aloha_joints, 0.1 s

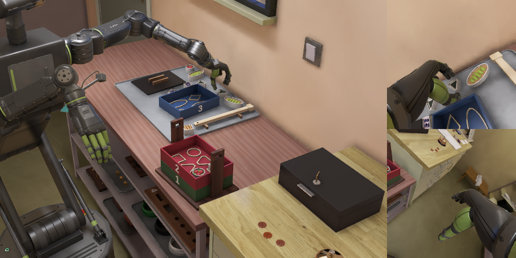R joints 92 18 -70 88 -123 96 -117, 559 -29 274, 0 0 -100, 100 0 0, 96, tips 15 -12 123, 21 106 124, 4 106 125, -13 107 122, -28 104 102. L joints 85 108 -101 87 49 -62 83, 237 774 87, 2 9 -100, -4 -99 -9, 47, tips 15 -16 124, 23 -77 125, 6 -77 125, -10 -40 66, -22 -39 59. Torso joints 368. Base. Camera 1657 -608 1108, -64 55 -54, 65 76 0
[1.485, 1.892, -1.757, 1.515, 0.851, -1.075, 1.446, 0.48, 0.015, -0.016, 0.124, 0.023, -0.077, 0.125, 0.006, -0.077, 0.125, -0.010, -0.040, 0.066, -0.022, -0.039, 0.059, 1.609, 0.313, -1.219, 1.544, -2.151, 1.675, -2.045, 1.00, 0.015, -0.012, 0.123, 0.021, 0.106, 0.124, 0.004, 0.106, 0.125, -0.013, 0.107, 0.122, -0.028, 0.104, 0.102, 0.368, 0.000, 0.000, 0.000]

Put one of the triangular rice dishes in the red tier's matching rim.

[1.484, 1.881, -1.799, 1.426, 0.870, -1.032, 1.435, 0.48, 0.015, -0.016, 0.125, 0.023, -0.077, 0.125, 0.006, -0.078, 0.125, -0.010, -0.040, 0.066, -0.021, -0.039, 0.058, 1.608, 0.314, -1.219, 1.545, -2.151, 1.674, -2.045, 1.00, 0.015, -0.012, 0.123, 0.021, 0.106, 0.124, 0.004, 0.106, 0.125, -0.013, 0.107, 0.122, -0.028, 0.104, 0.102, 0.369, 0.000, 0.000, 0.000]
